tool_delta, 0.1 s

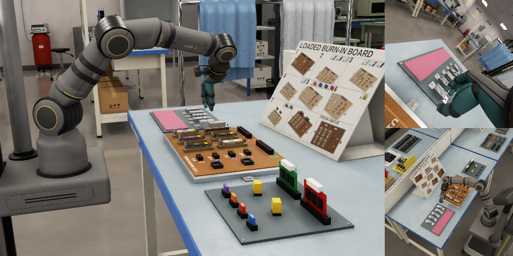R 43 304 1374, 0 100 1, -27 0 96, 29, tips 12 18 104, 17 59 105, 3 60 105. Base. Camera 1185, -1 26 96, 100 3 0

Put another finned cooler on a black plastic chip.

R496573501500500499501t500500500i500500500m500500500
